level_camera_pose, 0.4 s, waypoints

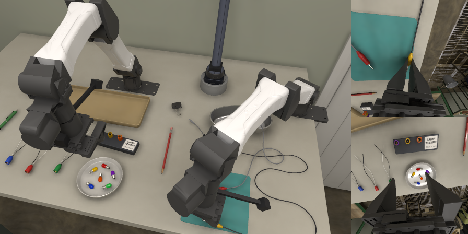R -239 589 473, 4 100 8, 97 -2 -23, 75. L 92 687 272, -7 99 -8, -34 -10 -94, 9. Camera 705, -1 74 67, 100 1 0
R440647368504600508597498477075 L523672318493599492466490406009

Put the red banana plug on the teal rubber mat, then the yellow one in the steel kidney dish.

L523667318492599490466488407000
